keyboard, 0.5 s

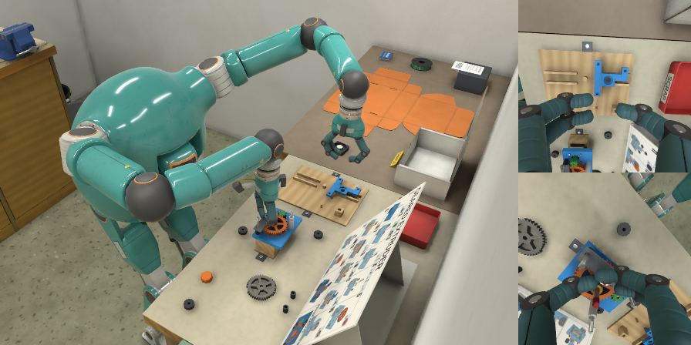R 24 843 843, 0 100 2, -23 -2 97, 7, tips 0 -17 131, 12 -3 126, -12 19 131. L 243 797 1027, 1 100 -1, 85 -1 -52, 26, tips 0 22 130, 12 -21 131, -12 -21 131. Base. Camera 1783, 0 64 77, 100 -1 0

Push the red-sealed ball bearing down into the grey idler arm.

R> d7 r26 s3 q16 z23 thumb 0 -6 -1 index 0 23 4 middle 0 2 -1
